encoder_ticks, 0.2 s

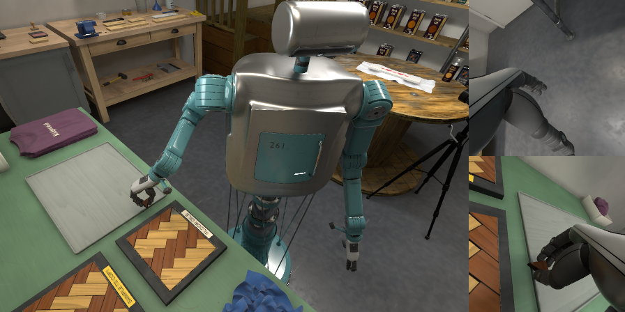R joints -53 11 29 131 -8 -74 83, 88 -493 870, -1 -1 -100, 4 -100 1, 14, tips 15 32 124, 24 60 126, 6 62 125. L joints -15 14 0 55 1 -20 0, 152 391 575, -34 24 -91, -94 -1 34, 96, tips 15 12 123, 21 -106 124, 4 -106 125. Torso joints 414. Base. Camera 725 -230 1680, -75 7 -66, 4 100 7
1443,2168,2375,3544,1956,1208,2988,14,15,32,124,24,60,126,6,62,125,1876,2208,2048,2675,2054,1821,2042,96,15,12,123,21,-106,124,4,-106,125,414,0,0,2048

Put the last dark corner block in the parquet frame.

1341,2178,2292,3585,1901,1364,2935,0,16,37,123,24,57,125,6,59,124,1877,2208,2048,2672,2054,1823,2042,96,15,12,123,21,-106,124,4,-106,125,415,0,0,2048
